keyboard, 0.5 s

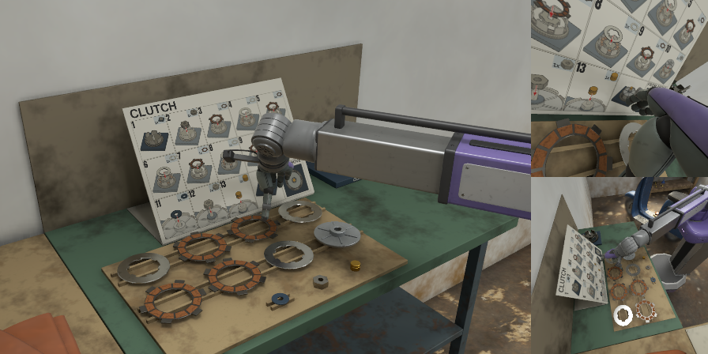R 7 590 1086, 0 100 -1, 5 1 100, 93, tips 15 -24 115, 21 118 110, 4 120 115, -12 120 111, -29 114 89. Base. Camera 656, 0 44 90, 100 -1 0

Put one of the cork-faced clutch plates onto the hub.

> a25 f19 s30
